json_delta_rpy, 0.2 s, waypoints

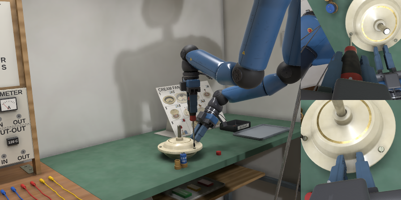R 508 -111 64, 34 58 -74, 86 -51 0, 20. L 469 -8 215, 1 0 -100, 62 -79 0, 30. Base. Camera -80 1169 438, 53 -84 -14, -85 -53 -6

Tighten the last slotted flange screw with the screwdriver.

{"right": {"position": {"x": 0.0, "y": 0.8, "z": -3.3}, "rotation": {"roll": -0.1, "pitch": 0.1, "yaw": 0.0}}, "left": {"position": {"x": 0.2, "y": -0.1, "z": -7.3}, "rotation": {"roll": 0.0, "pitch": 0.0, "yaw": 4.0}, "grip": 0.00}}
